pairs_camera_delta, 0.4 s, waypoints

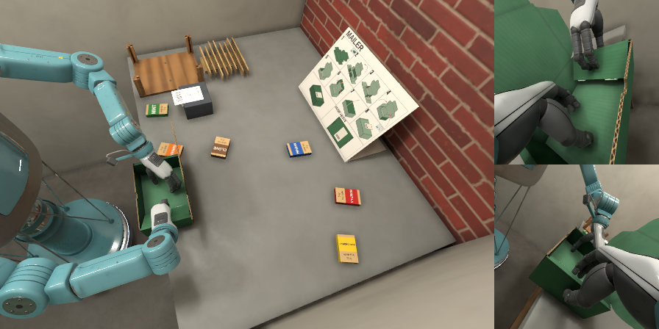R -248 175 791, -9 35 93, -25 -91 32, 35, tips 16 25 123, 21 73 125, 4 77 125. L -285 71 889, -9 63 77, -92 -35 18, 55, tips 15 -13 125, 21 -82 125, 4 -83 125. Base. Camera 1617, 5 -50 -87

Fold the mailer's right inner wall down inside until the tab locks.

R: position x=+5 y=+10 z=+17 rotation rx=-8.5 ry=+0.8 rz=-3.0 grip=-13 thumb thumb_x=+0 thumb_y=+6 thumb_z=-1 index index_x=+0 index_y=-10 index_z=-1 middle middle_x=+0 middle_y=-7 middle_z=-1 | L: position x=-4 y=+5 z=+12 rotation rx=+0.4 ry=-1.3 rz=+0.9 grip=+4 thumb thumb_x=+0 thumb_y=+2 thumb_z=+0 index index_x=+0 index_y=+0 index_z=+0 middle middle_x=+0 middle_y=-4 middle_z=+3 | base forward=+0 left=+0 turn_left=+0.0
